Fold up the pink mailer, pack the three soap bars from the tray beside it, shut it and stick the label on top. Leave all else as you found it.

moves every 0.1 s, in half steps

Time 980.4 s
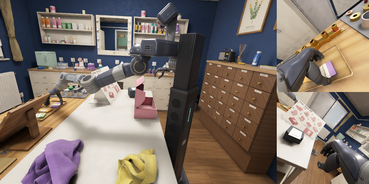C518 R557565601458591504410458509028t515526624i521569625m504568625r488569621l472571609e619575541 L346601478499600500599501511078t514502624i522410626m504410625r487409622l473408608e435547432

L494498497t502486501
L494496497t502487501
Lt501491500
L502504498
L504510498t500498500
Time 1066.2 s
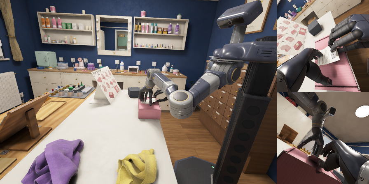C518 R540580474411546503454411502020t515529625i521564625m504564625r487565622l472567609e646584534 L522584463503599489533489406092t515506624i521401625m504397625r488400622l472401605e548547371

R518500500t500500499 Lm499495501
R506502501t500499500 Lm499496501
Lm499497501
Lm499497501
Lm499498501
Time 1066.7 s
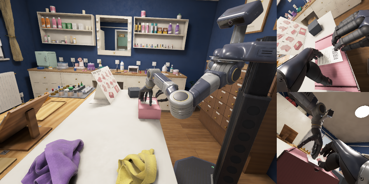C518 R543580474412547503453411502020t515529625i521564625m504564625r487565622l472567609e647584536 L522584463503599490533489406091t515506624i521401625m504398625r488400622l472401605e548547371

hold
Lm499499501
R506500499 L502512496
R526500500500496500500 L504500498494498497500m499500500
R546500500500492500500 L510488501
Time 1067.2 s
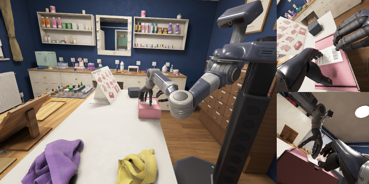C518 R544580474412547503453412502020t515529625i521564625m504564625r487565622l472567609e647582538 L522584463503599489533489406091t515506624i521401625m504397626r488400622l472401605e548546371

R552510497 L524482502m499502500
R550522493500498500500 L540482502m501503500
R535536491 L548498500
R519548490 L544514500e506506495
R505554493 L526518500
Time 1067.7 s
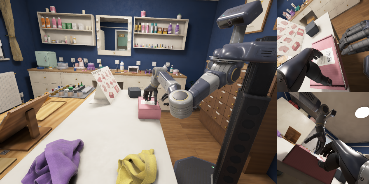C518 R555588472411547500453411500020t515529625i521564625m504564625r487565622l472567609e648579543 L532583464504599487534486407090t515506624i521401625m504400626r488400622l472401605e548546371

R498554496 L508514499
R490542497 L502512500
R486528499 L502512498
R490514501 L502512498
L502510498
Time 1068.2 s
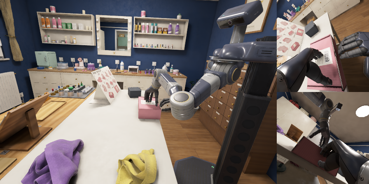C518 R553598472411547500453411500020t515529625i521564625m504564625r487565622l472567609e647581540 L533585464503599488534488407090t515506624i521401625m504401625r488400622l472401605e549547370

L504498498
L508486499
L522482500
L536484501
L542498500
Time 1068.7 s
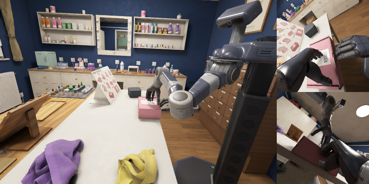C518 R552598472412547500453412500020t515529625i521564625m504564625r487565622l472567609e647581540 L537582464504599487534486407090t515506624i521401625m504400626r488400622l472401605e548547370

L540512500
L526516500
L510512501
L502510500
L500512500
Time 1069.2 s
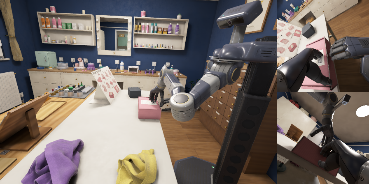C518 R552598472412547500453412500020t515529625i521564625m504564625r487565622l472567609e647581540 L542585464504599487534487407090t515506624i521401625m504401625r488400622l472401605e550549370

Lm500499500
hold
hold
Lm500497501
L502506496
L502500496e494488503
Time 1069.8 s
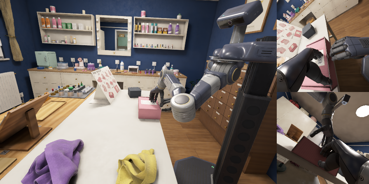C518 R553598472412547500453412500020t515529625i521564625m504564625r487565622l472567609e647581540 L542585464503599488534488407089t515506624i521401625m504402624r488400622l472401605e550550370

L502492498m500497501
L502484500m499497501
L502476496m499500500
R494498501 L500460478m500501500
R484496499 L498446458
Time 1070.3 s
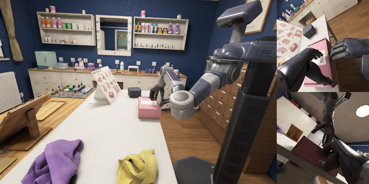C518 R552598472412547500453412500020t515529625i521564625m504564625r487565622l472567609e647581539 L542579462504599487534486407091t515506624i521401625m504399626r488400622l472401605e549546369

R474496498 L497444440m500501500
R470496499 L496454430m500501500
R468498501 L495464426e541486444
R468498501 L495472428e543488448
R468498501 L498482454
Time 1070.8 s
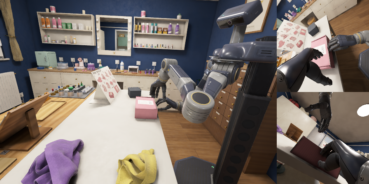C518 R544597472412547500453412500020t515529625i521564625m504564625r487565622l472567609e646584535 L540568445504599487534487407090t515506624i521401625m504400626r488400622l472401605e559542354

R470498501
R482498502
Rm500501500
hold
hold
hold
